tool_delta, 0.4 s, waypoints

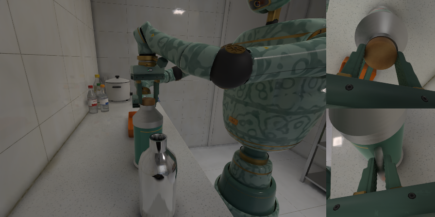R -71 253 621, 15 66 -73, -98 0 -20, 14. L -52 141 539, 0 100 -1, -91 0 -42, 49. Base. Camera 412, 1 31 95, 100 -2 0

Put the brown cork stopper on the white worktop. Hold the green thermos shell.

R500501500500500500486 L500500481500500500490 B500500500
